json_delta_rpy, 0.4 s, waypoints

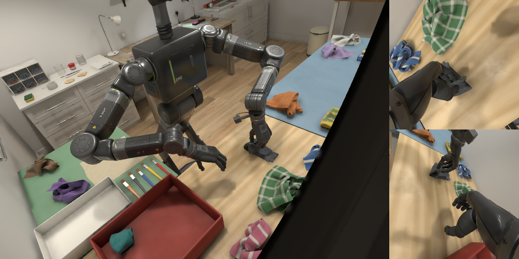R 375 -191 918, 3 4 -100, 58 82 5, 59, tips 15 10 124, 21 84 125, 4 84 125, -13 85 122, -27 87 110. L 396 60 863, -46 9 -88, -87 17 47, 2, tips 16 -41 122, 20 -58 124, 4 -59 125, -13 -56 122, -28 -58 109. Base. Camera 843 -561 1619, -63 44 -64, 68 72 -17

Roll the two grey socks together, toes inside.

{"right": {"position": {"x": 0.0, "y": 0.0, "z": -0.1}, "rotation": {"roll": 0.0, "pitch": -0.1, "yaw": 0.0}, "thumb": {"thumb_x": 0.1, "thumb_y": -0.3, "thumb_z": 0.0}, "index": {"index_x": 0.0, "index_y": 0.2, "index_z": 0.0}, "middle": {"middle_x": 0.0, "middle_y": 0.2, "middle_z": 0.0}, "ring": {"ring_x": 0.0, "ring_y": 0.2, "ring_z": 0.0}, "little": {"little_x": 0.1, "little_y": 0.0, "little_z": 0.0}}, "left": {"position": {"x": 7.1, "y": -1.5, "z": 1.0}, "rotation": {"roll": 3.0, "pitch": 14.4, "yaw": 2.8}, "grip": 0.00, "thumb": {"thumb_x": -0.1, "thumb_y": -7.9, "thumb_z": -2.0}, "index": {"index_x": 0.1, "index_y": 5.2, "index_z": -1.3}, "middle": {"middle_x": 0.1, "middle_y": 2.6, "middle_z": -0.9}, "ring": {"ring_x": 0.0, "ring_y": 1.0, "ring_z": 0.0}, "little": {"little_x": 0.0, "little_y": 1.0, "little_z": 0.0}}, "base": {"forward": -0.1, "left": 0.0, "turn_left": 0.0}}
